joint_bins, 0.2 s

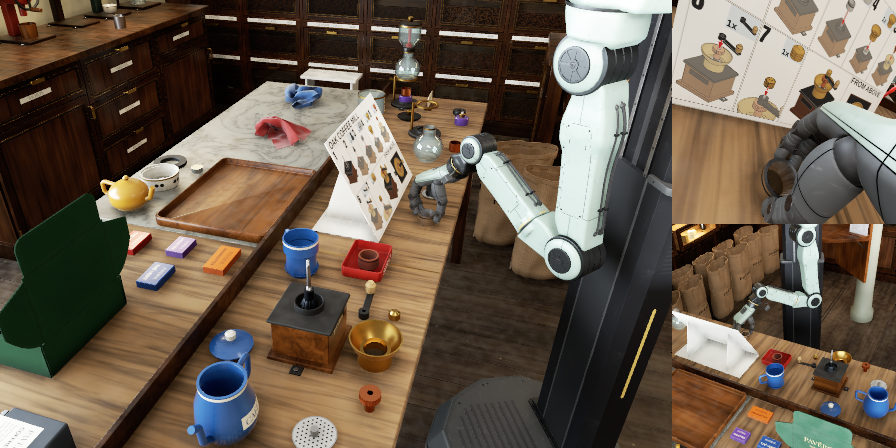R joints 65 -14 133 5 -82 -7, 271 -326 31, 0 0 -100, 54 -84 0, 45, tips 19 23 149, 31 88 150, 8 87 150, -13 48 80. Torso joints 637. Base. Camera 697 994 817, -11 -85 -52, -99 13 0

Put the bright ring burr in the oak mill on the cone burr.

128 128 128 129 128 127 67 128 130 127 128 127 128 128 129 127 128 128 127 128 128 128 128
